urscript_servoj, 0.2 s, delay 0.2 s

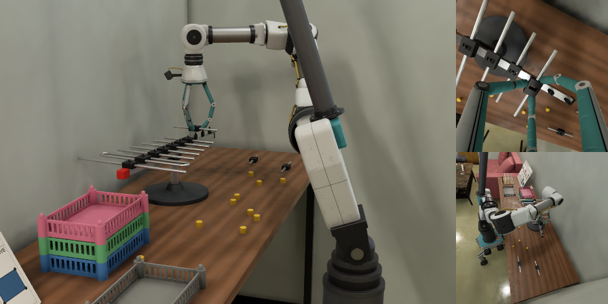R joints 15 124 11 100 -56 90 -58, 499 -395 192, 0 0 -100, -30 -95 0, 28, tips 0 -14 198, 21 11 199, -20 11 199. Torso joints 127. Base. Camera 140 1525 597, 13 -96 -24, -99 -13 0
servoj([0.2700, 2.1703, 0.1889, 1.7472, -0.9687, 1.5649, -1.0150])
rq_move(214)
set_thumb([0.000, -0.014, 0.198])
set_index([0.021, 0.011, 0.199])
set_middle([-0.020, 0.011, 0.199])
set_torso([0.127])
set_base([0.000, 0.000, 0.0000])

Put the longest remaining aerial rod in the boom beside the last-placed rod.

servoj([0.2744, 2.1641, 0.1838, 1.7533, -0.9734, 1.5627, -1.0118])
rq_move(236)
set_thumb([0.000, 0.000, 0.193])
set_index([-0.009, -0.001, 0.187])
set_middle([0.011, -0.001, 0.187])
set_base([0.000, 0.000, -0.0002])
